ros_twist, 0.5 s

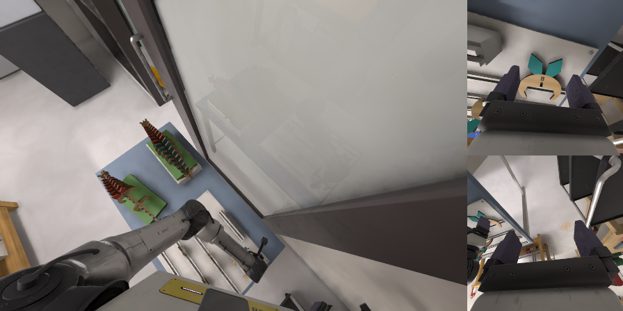R -23 -370 244, -30 7 -95, -62 -77 14, 94. L 77 -106 51, 0 1 -100, -50 -87 -1, 82. Camera 215 13 980, 36 9 -93, 24 -97 0

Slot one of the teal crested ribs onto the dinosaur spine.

right_twist: {linear: {x: 0.000, y: 0.000, z: 0.000}, angular: {x: 0.00, y: 0.00, z: 0.00}}
right_gripper: {position: 0.094}
left_twist: {linear: {x: -0.001, y: 0.002, z: -0.019}, angular: {x: 0.00, y: 0.00, z: 0.00}}
left_gripper: {position: 0.082}
